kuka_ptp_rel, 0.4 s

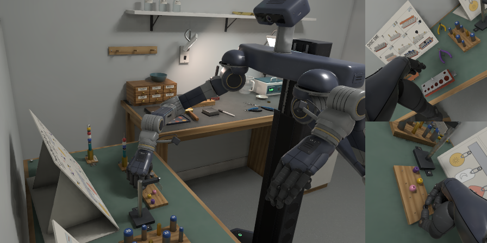R joints 29 59 -78 79 57 -57 1, 565 -34 5, 1 1 -100, 71 70 1, 2, tips 18 34 106, 18 58 107, 6 43 74, -10 40 66, -22 40 59. L joints 87 68 -44 110 74 -102 6, 383 421 232, 0 0 -100, -100 0 0, 96, tips 15 12 123, 21 -106 124, 4 -106 125, -13 -107 122, -28 -104 102. Torso joints 537. Base. Camera 897 806 617, -46 -81 -36, -88 48 5

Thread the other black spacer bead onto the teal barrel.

R: PTP_REL {A1 0.02, A2 0.00, A3 0.01, A4 0.06, A5 -0.03, A6 -0.03, A7 0.03}
R: GRIP(0.5)
R: SET_thumb({thumb_x -0.1, thumb_y 1.5, thumb_z 0.2})
R: SET_index({index_x 0.1, index_y -2.0, index_z 0.2})
R: SET_middle({middle_x 0.1, middle_y 0.1, middle_z -2.2})
R: SET_ring({ring_x 0.0, ring_y 0.0, ring_z -2.1})
R: SET_little({little_x 0.4, little_y 0.1, little_z -2.5})
